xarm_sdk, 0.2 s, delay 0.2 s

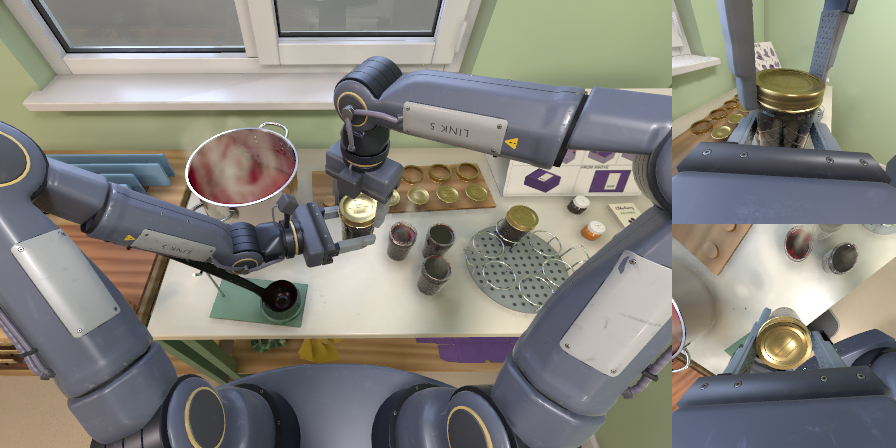R 401 -41 303, 0 0 -100, -59 -81 0, 73. L 402 -47 253, 33 -93 -15, -94 -33 0, 65. Base. Head 0 54. Camera 46 0 755, 58 0 -82, 0 -100 0
right.set_servo_cartesian([400.9, -41.4, 303.1, 179.7, 0.1, -36.2])
right.set_gripper_position(562)
left.set_servo_cartesian([402.3, -47.5, 252.8, 178.9, -81.4, -69.6])
left.set_gripper_position(502)
base.move(0.0, 0.0, 0.0)
head.move(0.0, 54.5)

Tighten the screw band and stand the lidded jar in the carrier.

right.set_servo_cartesian([401.5, -41.4, 304.2, 180.0, -0.3, -40.5])
right.set_gripper_position(490)
left.set_servo_cartesian([403.5, -46.8, 254.3, 179.5, -81.6, -68.3])
left.set_gripper_position(418)
head.move(0.1, 54.4)
